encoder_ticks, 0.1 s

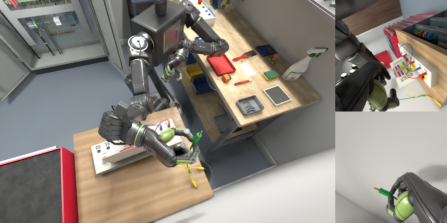R joints 75 44 26 64 58 -90 47, 547 -535 494, 59 80 -11, 81 -59 1, 0, tips 18 37 106, 19 55 108, 7 45 63, -10 42 56, -22 42 51. L joints 64 6 -82 133 21 -55 -29, 266 -209 214, 71 -63 -31, 66 75 1, 15, tips 18 -25 106, 17 -68 108, 6 -43 74, -10 -40 66, -22 -40 59. Torso joints 468. Base. Camera 556 -703 894, -27 42 -87, 81 59 4
2906,2549,2341,2776,2707,1029,2578,0,18,37,106,19,55,108,7,45,63,-10,42,56,-22,42,51,2777,2119,1121,3565,2286,1425,1718,15,18,-25,106,17,-68,108,6,-43,74,-10,-40,66,-22,-40,59,468,0,0,2048

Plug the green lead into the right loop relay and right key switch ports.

2907,2571,2350,2767,2711,1020,2572,0,18,42,104,19,51,106,7,44,63,-10,41,57,-22,42,50,2777,2120,1121,3565,2286,1425,1718,15,18,-25,106,17,-68,107,6,-43,74,-10,-40,65,-22,-40,59,468,0,0,2048
